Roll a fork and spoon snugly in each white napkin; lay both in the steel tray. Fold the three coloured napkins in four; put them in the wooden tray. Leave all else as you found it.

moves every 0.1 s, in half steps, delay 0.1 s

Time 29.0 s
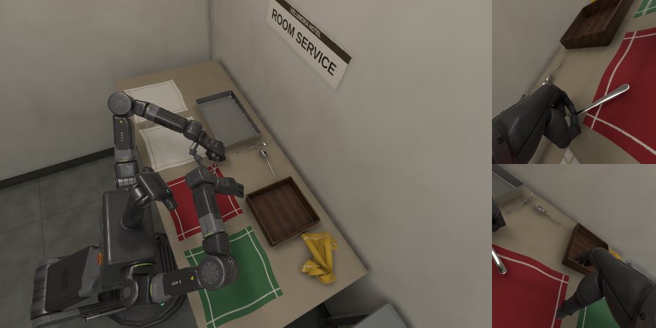C556 R500734372500600500595500531096t515488623i521606624m504606625r487607622l472604602e497696288 L484758430501600501400501509000t517463606i519448607m507455565r490459558l478459552e385692450

L414496536501486502500e407544501
L416496542501486502500e411544493
L418494547501486502500e415538484
L419494551501486502500e420528472
L421496553501486504500e428518464
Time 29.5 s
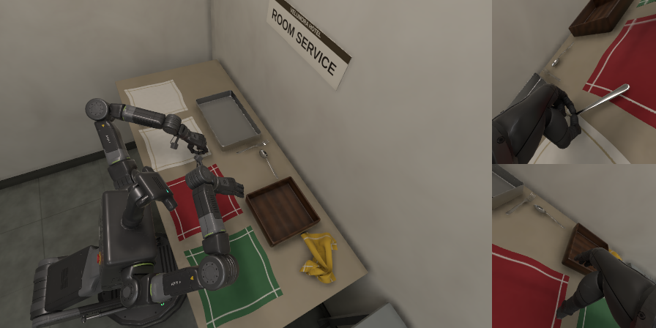C556 R500734372500600500595500531096t515488623i521606624m504606625r487607622l472604602e497697287 L462757440502600500400502497000t517463606i519448607m507455565r490459558l478459552e360703449

L424496556501486504500e433514460
L425496560501486502500e441512458
L426496562501486502500
L428498563501486502500
L433498564501486502500
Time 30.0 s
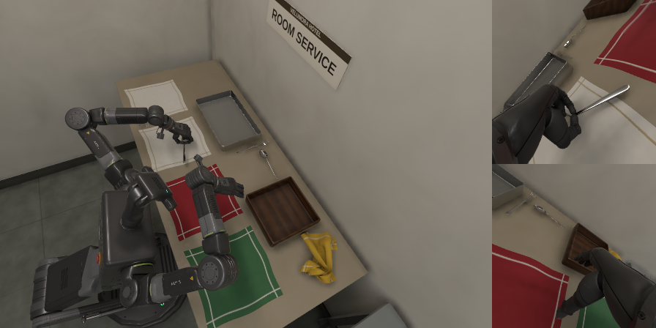C556 R500734372500600500595500531096t515488623i521606624m504606625r487607622l472604602e497697287 L443757455500600500401500485000t517463606i519448607m507455565r490459558l478459552e342708438

L433498564501486502500
L433496566502486501500
L435496566502486501500
L437496567500486500500
L438498569500486500500
